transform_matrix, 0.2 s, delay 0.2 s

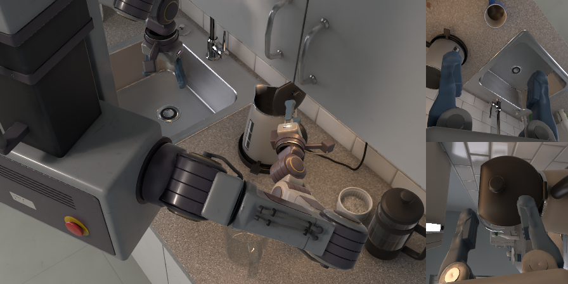R 467 -263 291, 96 28 -2, 8 -33 -94, 43. L 311 -8 439, 0 0 -100, 0 100 0, 72. Base. Camera -362 -448 1152, 59 28 -76, 44 -90 0
right matrix: 0.271 0.082 0.959 0.467 -0.899 -0.334 0.282 -0.263 0.343 -0.939 -0.017 0.291; gripper: 0.043
left matrix: -1.000 0.000 0.000 0.311 0.000 1.000 0.001 -0.008 0.000 0.001 -1.000 0.439; gripper: 0.072
base: 0.000 0.000 0.000

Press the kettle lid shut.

right matrix: 0.102 0.051 0.993 0.477 -0.977 -0.184 0.110 -0.260 0.188 -0.982 0.031 0.291
left matrix: -1.000 0.000 0.000 0.311 0.000 1.000 0.000 -0.008 0.000 0.000 -1.000 0.438
